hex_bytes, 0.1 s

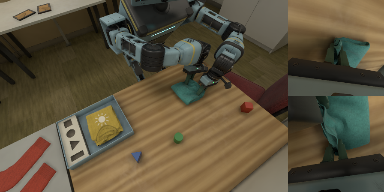R 224 688 552, -20 93 -32, -85 -33 -42, 12. L 277 688 473, -31 94 -15, -81 -34 -48, 11. Base. Camera 1456, -5 83 56, 100 6 0

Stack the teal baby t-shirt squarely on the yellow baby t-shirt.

80981C7CD82F7FD809EE080381D7D882F7FF7FFEF1800800800
